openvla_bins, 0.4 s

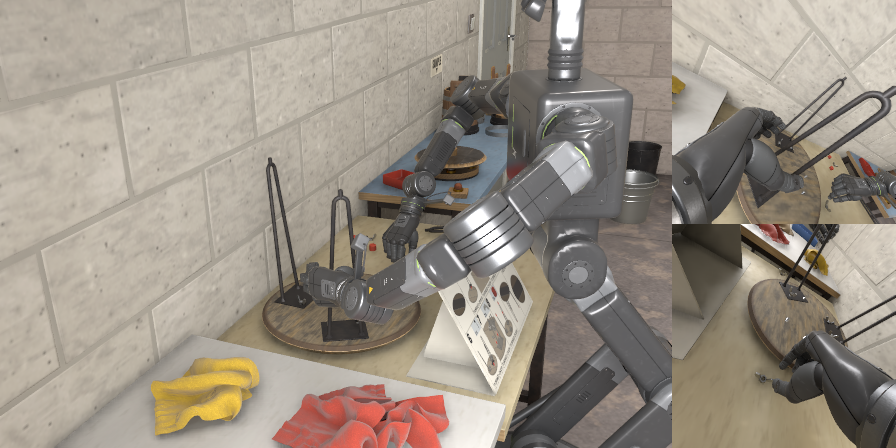R 183 112 1783, 8 96 27, -62 26 -74, 8, tips 15 30 124, 15 63 126, 6 43 74, -10 40 66, -22 39 59. L 3 93 1391, 24 -14 96, 97 1 -24, 80, tips 15 1 124, 21 -94 125, 4 -94 126, -13 -95 122, -27 -95 107. Base. Camera 818, -4 -93 -37

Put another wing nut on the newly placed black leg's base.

130 141 134 128 128 128 20 128 128 128 128 128 128 128 128 128 128 128 128 128 128 128 128 128 128 128 128 128 212 128 128 128 128 128 128 128 128 128 128 128 128 128 128 128 128 128 128
